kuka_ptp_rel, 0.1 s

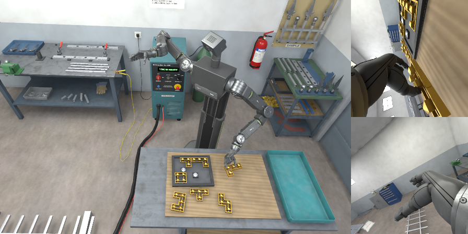R joints 36 113 -1 139 -130 68 -26, 440 -358 672, 94 24 -24, 28 -95 14, 81, tips 13 -10 103, 18 89 104, 3 90 105, -11 90 102, -24 88 86. L joints -42 41 5 116 -23 -23 2, 362 407 93, 49 62 -61, -78 62 0, 36, tips 14 -6 105, 13 -71 105, 5 -38 53, -8 -35 48, -18 -34 43. Torso joints 916. Base. Camera 1307 575 1446, -57 -40 -71, -61 79 4

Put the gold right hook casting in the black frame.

L: PTP_REL {A1 0.81, A2 3.82, A3 -1.61, A4 -1.77, A5 0.94, A6 5.08, A7 -0.04}
L: GRIP(20.5)
